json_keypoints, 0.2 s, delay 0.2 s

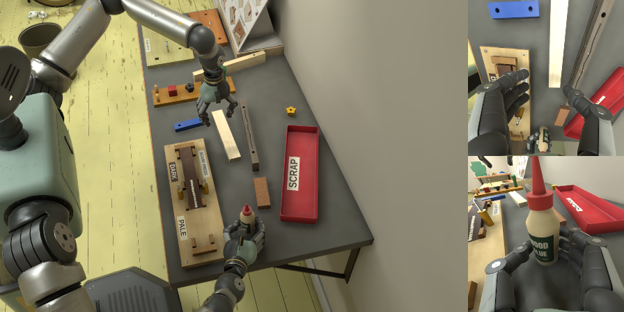R 537 -121 35, 49 83 -27, 86 -51 0, 36, tips 0 -28 145, 23 25 146, 0 26 146, -23 26 146. L 561 230 155, 0 0 -100, 99 -10 0, 55, tips 0 37 145, 23 -36 147, 0 -36 147, -23 -36 147. Base. Camera 340 -758 1132, 17 63 -76, 95 -31 -5
{"right": {"points": [478.7, -220.9, 67.1, 512.9, -107.0, 34.7, 561.3, -135.4, 34.7], "thumb": [0.0, -27.9, 144.7], "index": [23.0, 25.0, 146.4], "middle": [0.0, 26.0, 146.2], "ring": [-23.0, 26.0, 146.4]}, "left": {"points": [561.6, 230.4, 274.7, 598.6, 226.6, 154.5, 523.7, 234.4, 154.8], "thumb": [0.0, 37.3, 144.8], "index": [23.0, -35.8, 146.8], "middle": [0.0, -35.7, 146.7], "ring": [-23.0, -35.7, 146.6]}, "base": [0.0, 0.0, 0.000]}

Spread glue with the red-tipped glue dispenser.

{"right": {"points": [478.9, -221.1, 67.2, 512.0, -106.7, 34.8, 562.4, -136.1, 34.7], "thumb": [0.0, -28.9, 144.7], "index": [23.0, 26.0, 146.4], "middle": [0.0, 27.0, 146.2], "ring": [-23.0, 27.0, 146.4]}, "left": {"points": [589.7, 245.5, 219.2, 628.8, 245.5, 99.0, 549.2, 247.5, 99.5], "thumb": [0.0, 39.3, 144.8], "index": [23.0, -37.7, 146.8], "middle": [0.0, -37.7, 146.7], "ring": [-23.0, -37.7, 146.7]}}
